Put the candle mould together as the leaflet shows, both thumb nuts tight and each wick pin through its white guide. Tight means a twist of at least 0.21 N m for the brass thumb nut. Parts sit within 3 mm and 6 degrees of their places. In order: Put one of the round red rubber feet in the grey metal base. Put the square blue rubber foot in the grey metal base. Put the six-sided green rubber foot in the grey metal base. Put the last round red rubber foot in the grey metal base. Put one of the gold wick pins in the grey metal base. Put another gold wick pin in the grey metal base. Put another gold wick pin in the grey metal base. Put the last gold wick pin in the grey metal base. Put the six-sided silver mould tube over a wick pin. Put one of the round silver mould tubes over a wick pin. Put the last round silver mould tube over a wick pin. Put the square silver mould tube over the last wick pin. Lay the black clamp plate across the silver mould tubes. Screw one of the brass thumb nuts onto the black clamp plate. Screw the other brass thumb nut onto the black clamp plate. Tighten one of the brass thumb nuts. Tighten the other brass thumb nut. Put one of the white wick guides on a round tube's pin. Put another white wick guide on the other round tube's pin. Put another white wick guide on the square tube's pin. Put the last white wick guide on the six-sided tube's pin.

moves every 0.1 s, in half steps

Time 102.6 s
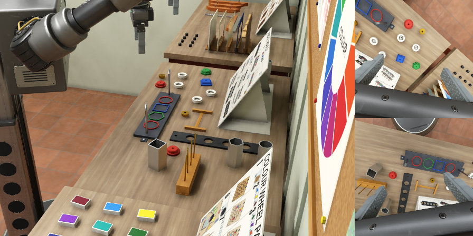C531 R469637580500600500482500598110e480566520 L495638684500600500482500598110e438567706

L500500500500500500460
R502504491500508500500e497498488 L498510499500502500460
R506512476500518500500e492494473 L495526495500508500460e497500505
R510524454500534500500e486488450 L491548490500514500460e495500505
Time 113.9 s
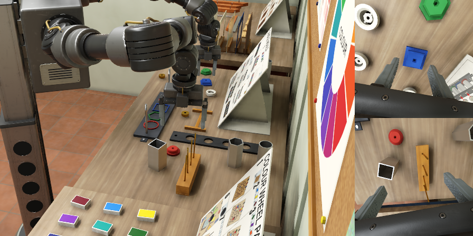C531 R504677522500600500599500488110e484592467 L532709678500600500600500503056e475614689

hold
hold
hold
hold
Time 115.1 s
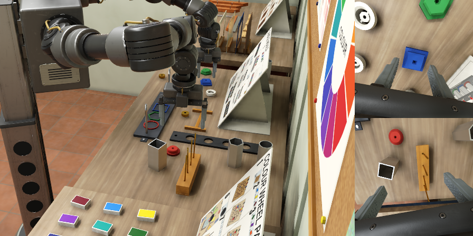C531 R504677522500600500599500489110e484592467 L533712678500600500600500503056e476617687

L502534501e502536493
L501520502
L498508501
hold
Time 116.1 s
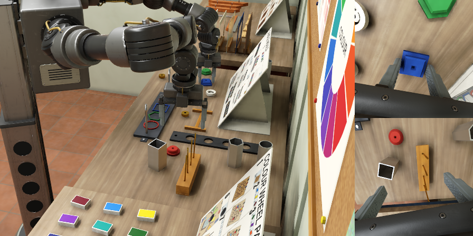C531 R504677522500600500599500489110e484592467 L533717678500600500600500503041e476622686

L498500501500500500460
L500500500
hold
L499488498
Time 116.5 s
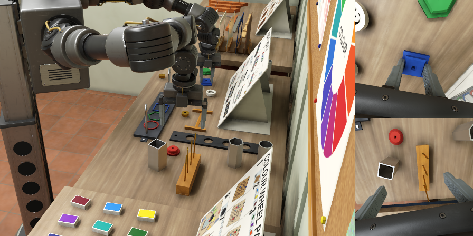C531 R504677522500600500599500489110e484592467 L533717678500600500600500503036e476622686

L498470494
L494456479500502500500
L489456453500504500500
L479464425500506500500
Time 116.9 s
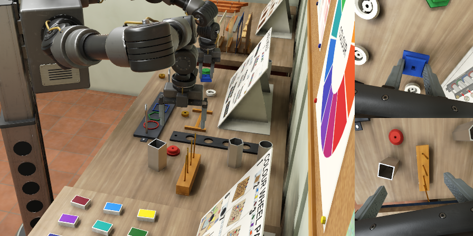C531 R504677522500600500599500489110e484592467 L531709671500600500600500501036e476616687

L465478398500510500500
L451488385500512500500
L440492384499514502500
L431490389499514502500e506486477
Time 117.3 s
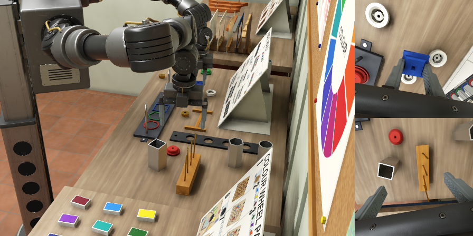C531 R504677522500600500599500488110e484592467 L521706647500600500600500491036e477613683

L423490397498514501500e506488476
L412492402500514500500e506490476
L404494411501512502500e506496471
L400496420499512502500e506498469
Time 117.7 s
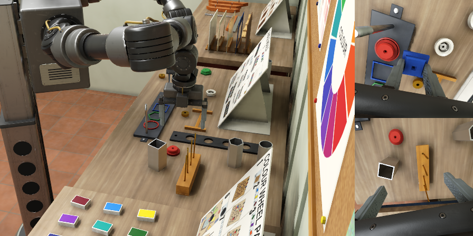C531 R504677522500600500599500489110e484592467 L502704627501600500598499482036e478611678

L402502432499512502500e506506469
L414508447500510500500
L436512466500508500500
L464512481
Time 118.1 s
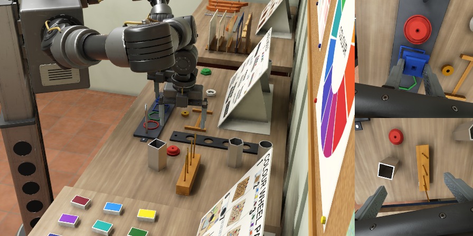C531 R504677522500600500599500489110e484592467 L486706617501600500597499475036e479612672

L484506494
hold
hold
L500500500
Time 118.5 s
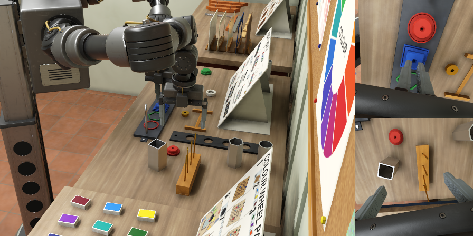C531 R504677522500600500599500489110e484592467 L485707617500600500597500475004e480613672

hold
hold
L500500500500500500540
L500500500500500500540
L500500500500500500540
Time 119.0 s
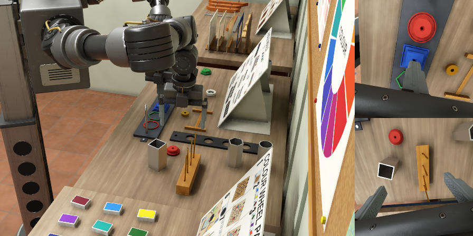C531 R504677522500600500599500489110e484592467 L485707616500600500597500475005e480613671

L500500500500500500540
L498500501500500500537
hold
L501500502
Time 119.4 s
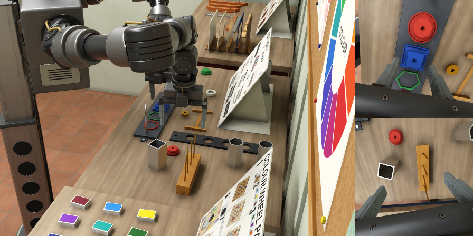C531 R504677522500600500599500489110e484592467 L485707616500600500597500475056e480613671

hold
hold
hold
L500508500
L501526498
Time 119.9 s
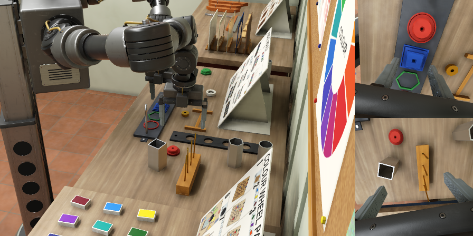C531 R504677522500600500599500489110e484592467 L485707617500600500597500475056e480614671

L501536498
L500532500
L500522500
hold
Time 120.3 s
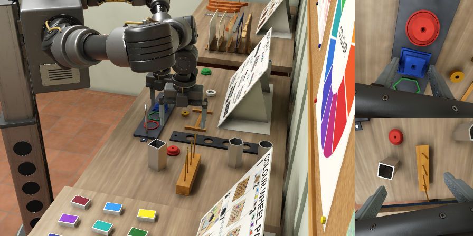C531 R504677522500600500599500489110e484592467 L485714616500600500597500475056e480619671

hold
L498500501
hold
L500500500500500500460
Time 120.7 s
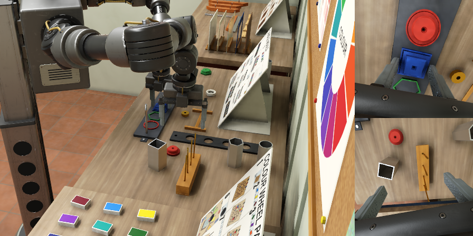C531 R504677522500600500599500489110e484592467 L485714616500600500597500475056e480619671

L500498500500500500460
L500498500500500500460
L500500500500500500460
L500500500500500500462
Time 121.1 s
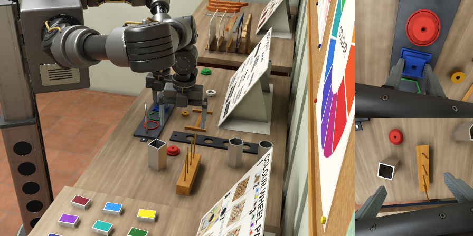C531 R504677522500600500599500489110e484592467 L485714616500600500597500475036e480619671

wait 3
L500502500
hold
L500504500
hold
hold
L500504500500500500520
hold
hold
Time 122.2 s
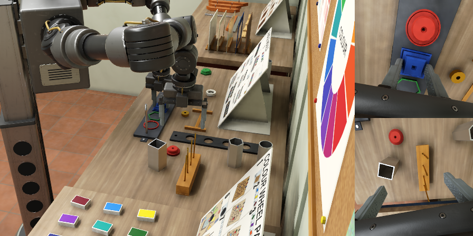C531 R504677522500600500599500489110e484592467 L485715616500600500597500475050e480620670

hold
hold
hold
L501486502
L501464502
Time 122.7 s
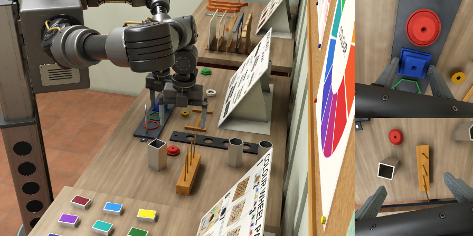C531 R504677522500600500599500489110e484592467 L485714616500600500597500475056e480619671

L508436512e496440514
L518412532e487402529
L530398556e477396552
L538398575501498502500e469410567
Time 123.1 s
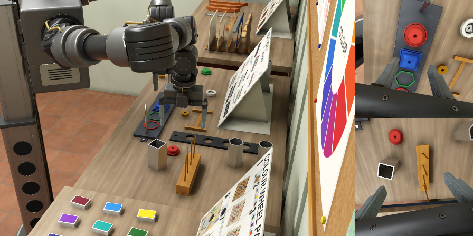C531 R504677522500600500599500489110e484592467 L489697623501600500597499475056e477602677

L546412589
L555430599500498500500
L559464606500496500500
L563496613
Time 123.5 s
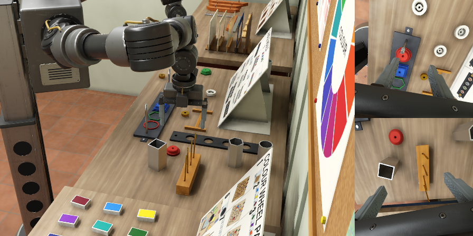C531 R504677522500600500599500489110e484592467 L500682643500600500597500477056e470591692

L564524617500498500500
L562546616500498500500
L561554612
L560556610502496499500
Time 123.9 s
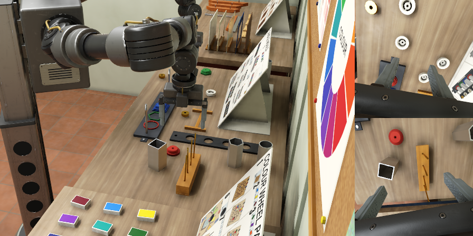C531 R504677522500600500599500489110e484592467 L513690667499600499598501479056e467598702

L561558612
L560558610501496498500
L560556608
L559554606
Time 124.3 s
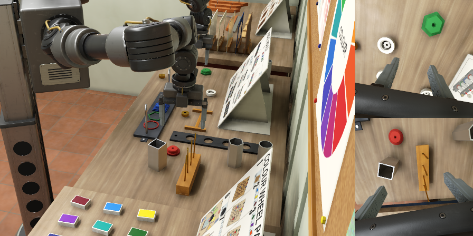C531 R504677522500600500599500489110e484592467 L526701691499600499598500481056e469608702

L550546588502498499500
L537536564e527566449
L522520535e518550460
L510510514e507522481
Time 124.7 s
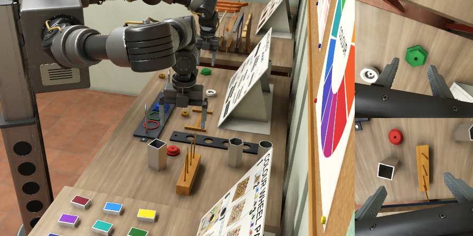C531 R504677522500600500599500489110e484592467 L534709705499600499598501482056e474621692

L502502501e501504496
Le500500500
hold
L502512499
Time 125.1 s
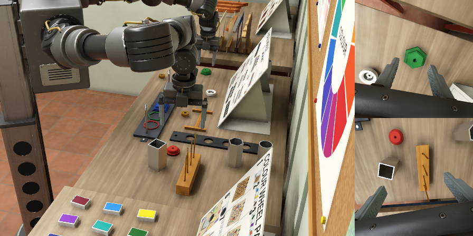C531 R504677522500600500599500489110e484592467 L534709705500600500598500482056e474621692

L503528497
L503538497
L501536498499498498500
L500526500
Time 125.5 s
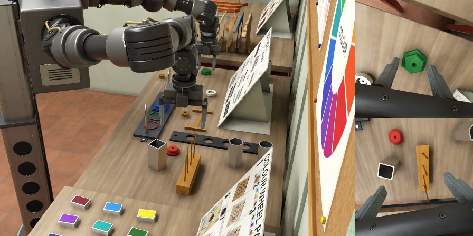C531 R504677522500600500599500488110e484592467 L534716705500600500598500483056e475627689

hold
L500502500
hold
hold
hold
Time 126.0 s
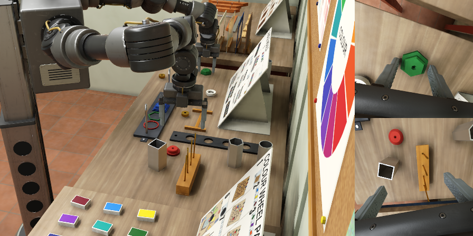C531 R504677522500600500599500489110e484592467 L534717705500600500599500483056e475628689

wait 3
L499498498500500500460
L499500498500500500460
L500500500500500500460
L498500501500500500460
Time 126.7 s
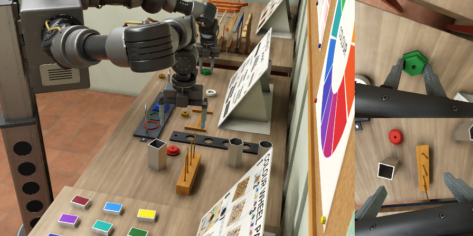C531 R504677522500600500599500489110e484592467 L534717705500600500599500483037e475628689

L498500501500500500490
L500500500500500500490
L499488498500500500490
L496466495
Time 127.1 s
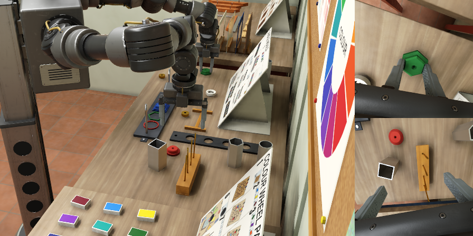C531 R504677522500600500599500489110e484592467 L534717705500600500599500483036e475627690

L488446479500498500500
L471438450501494502500
L459434420500490500500
L449436402500488500500
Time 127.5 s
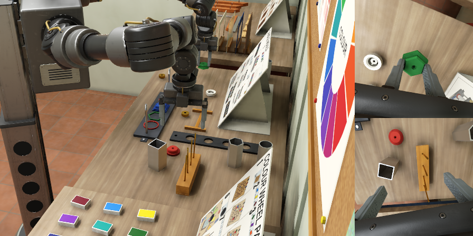C531 R504677522500600500599500489110e484592467 L529704695501600500599499487036e471614700

L444440391498486501500e482442524
L443444385499486502500e492440500
L438444384499486502500e498440486
L438444384499486502500e501442475
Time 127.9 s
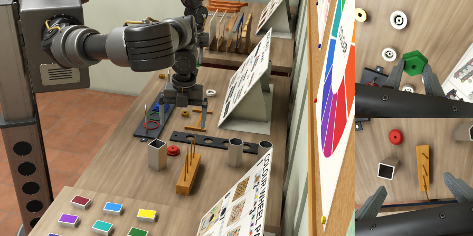C531 R504677522500600500599500488110e484592467 L518692671501600501600499497036e468602702

L439446386499486502500e504442463
L438448384499486502500e508448454
L440456384499486502500e509448443
L439472380499484502500e514460432
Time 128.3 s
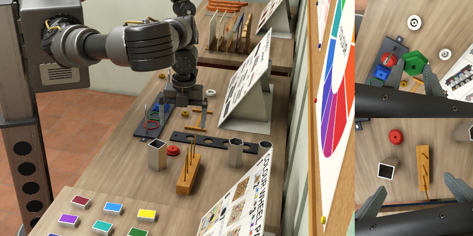C531 R504677522500600500599500489110e484592467 L505681647501600500600499507036e469590693

L440504382499484502500
L441538386499486502500
L443566395499488502500
L449578400498488501500
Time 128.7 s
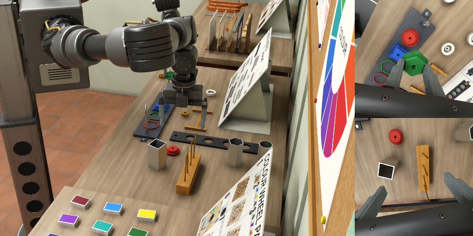C531 R504677522500600500599500488110e484592467 L493687624500600500598500517036e475594677

L449580402500488500500
L451576406500488500500e521558411
L459564422500490500500
L469548442498494501500
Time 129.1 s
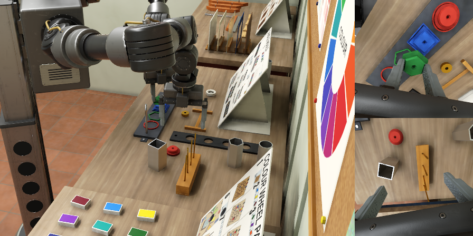C531 R504677522500600500599500489110e484592467 L483703604500600501597500525036e480607658

L482528468498496501500
L493512490
hold
hold
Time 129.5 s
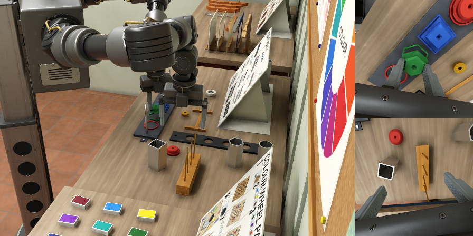C531 R504677522500600500599500489110e484592467 L481707600500600500596500527036e480611654

hold
L500516500
L501534502
L501538502
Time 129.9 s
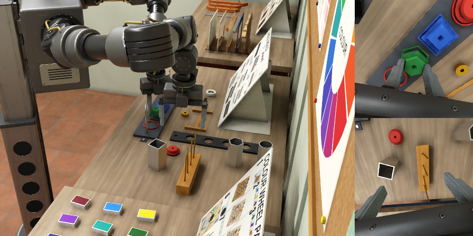C531 R504677522500600500599500489110e484592467 L481710600500600500596500527036e481613654

L500528500
L498516501
hold
hold
